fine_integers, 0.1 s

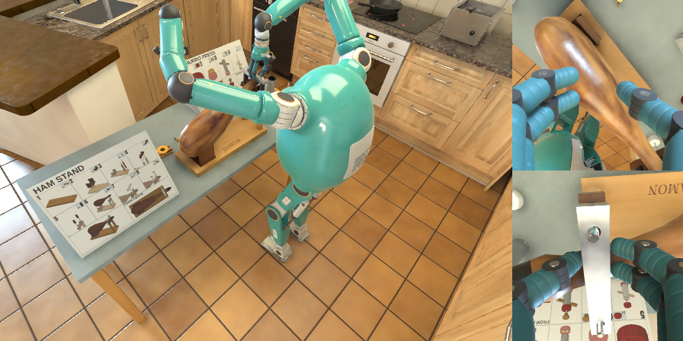R 344 6 1099, 3 2 -100, 2 100 2, 24, tips 0 -22 145, 12 19 146, -12 19 147. L 455 333 1166, -2 -1 -100, 71 -70 -1, 32, tips 0 25 145, 12 -24 146, -12 -23 147. Base. Camera -448 884 1788, 44 -50 -75, -72 -69 5
34367,593,109922,284,31138,361,2368,0,-2181,14541,1152,1897,14647,-1152,1897,14659,45462,33296,116576,-28950,-12150,403,3175,0,2513,14545,1151,-2395,14647,-1151,-2349,14680,0,0,0

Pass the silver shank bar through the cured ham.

34370,594,109904,284,31136,363,3286,0,-2682,14541,1151,2497,14647,-1151,2497,14659,45468,33296,116573,-28947,-12148,401,3233,0,2542,14553,1151,-2430,14655,-1151,-2384,14689,-13,17,0
